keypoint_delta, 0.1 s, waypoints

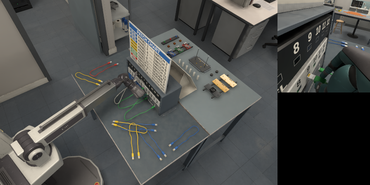R 49 1265 913, 43 87 25, 58 -5 -81, 0, tips 17 38 122, 16 62 122, 7 32 69, -8 29 64, -17 31 56. Base. Camera 1400, 0 80 59, 100 0 0

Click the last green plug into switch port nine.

R501503499501499501501499501t501520492i503480494m499499501r499499499l500500500 B500501500
